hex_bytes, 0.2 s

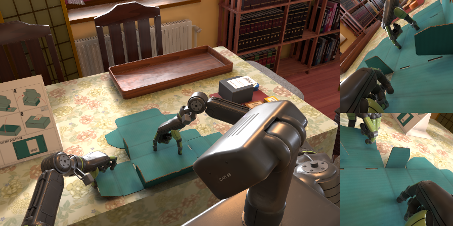R -45 775 843, -6 97 -25, -96 1 26, 55, tips 15 -1 125, 16 94 125, 6 44 74, -10 41 66, -21 39 60. L -252 779 722, 14 98 16, -57 22 -79, 29, tips 16 -16 107, 16 -77 107, 6 -44 74, -10 -40 66, -21 -39 59. Base. Camera 1544, -3 58 81, 100 5 0

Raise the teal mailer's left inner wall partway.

80080080080080080094580080080080080080080080080080080080080080080084575C6EC85A8337F5B2E800800800800800800800800800800800800800800800800800800
